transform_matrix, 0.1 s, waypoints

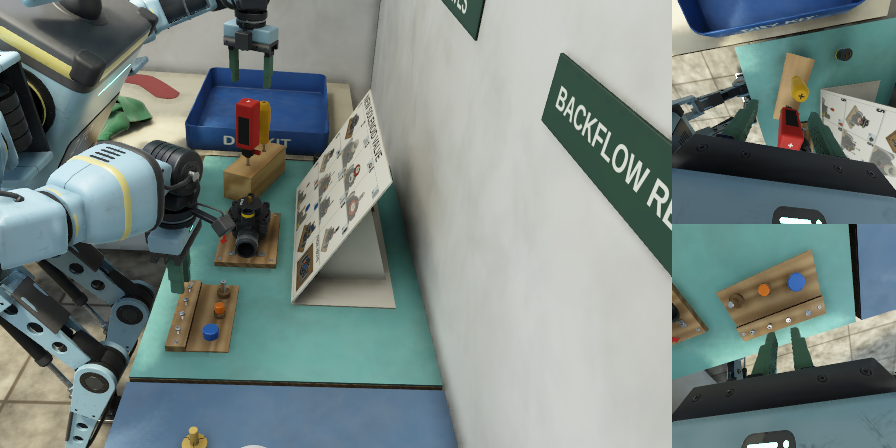R 352 -298 88, 0 1 -100, -8 -100 -1, 20. L 389 234 250, 0 0 -100, 95 -32 0, 69. Base. Camera 581 -1047 703, 2 84 -54, 100 3 8
right matrix: 0.997 -0.075 0.002 0.352 -0.075 -0.997 0.007 -0.298 0.001 -0.007 -1.000 0.088; gripper: 0.020
left matrix: 0.316 0.949 -0.002 0.389 0.949 -0.316 0.000 0.234 0.000 -0.002 -1.000 0.250; gripper: 0.069
base: 0.000 0.000 0.000

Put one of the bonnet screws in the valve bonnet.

right matrix: 0.999 0.049 0.000 0.355 0.049 -0.999 -0.003 -0.340 -0.001 0.003 -1.000 0.061
left matrix: 0.319 0.948 -0.005 0.389 0.948 -0.319 0.006 0.234 0.004 -0.006 -1.000 0.249
